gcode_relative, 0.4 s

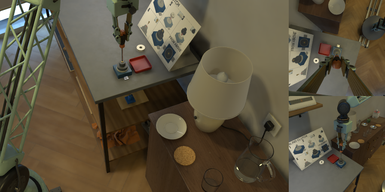R 649 560 251, -1 3 -100, -99 -12 1, 32. Camera 251 -539 1266, 27 56 -78, 92 -39 4

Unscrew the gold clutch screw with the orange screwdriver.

G91 G1 X2.5 Y1.5 Z0.1 A-0.2 B-0.2 C34.7 S0.0
